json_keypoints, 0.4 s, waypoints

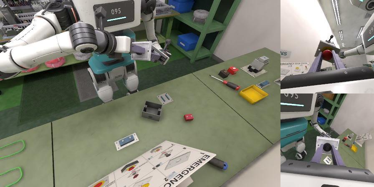R 359 -4 346, -26 82 -51, 85 45 29, 34. L 345 39 321, 25 -82 51, -97 -20 17, 41. Base. Camera 782 -267 638, -54 36 -76, 53 85 3
{"right": {"points": [390.0, -102.4, 406.7, 335.5, -15.9, 338.3, 381.5, 8.3, 353.8]}, "left": {"points": [314.8, 137.6, 260.4, 316.0, 32.9, 326.4, 374.6, 44.8, 316.4]}, "base": [0.0, 0.0, 0.000]}

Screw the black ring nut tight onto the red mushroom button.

{"right": {"points": [390.1, -102.3, 406.8, 338.5, -4.3, 355.7, 378.6, -3.3, 336.4]}, "left": {"points": [314.0, 135.8, 260.1, 320.6, 29.0, 319.9, 367.8, 45.4, 323.0]}}
